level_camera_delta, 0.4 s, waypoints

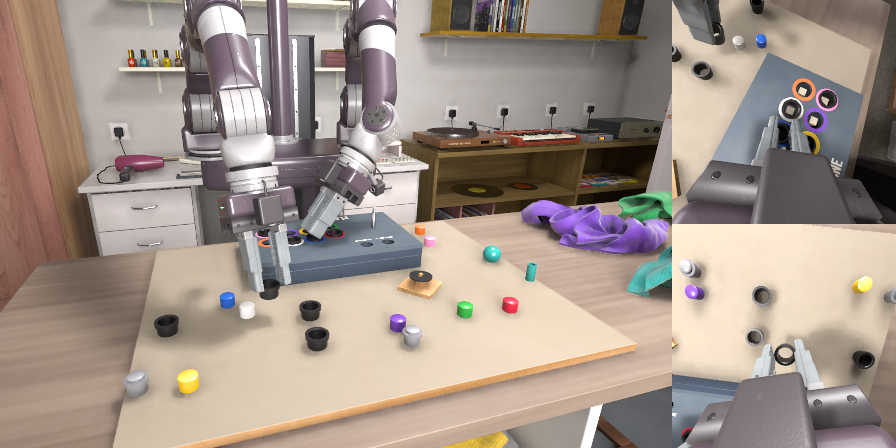R -91 275 530, 14 96 -22, -83 0 -55, 30. L -40 271 722, -54 78 -30, -50 -2 86, 18. Base. Camera 353, 0 34 94, 100 0 0

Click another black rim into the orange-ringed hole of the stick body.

R492478564501479501470 L500515503500500500501 B500500500
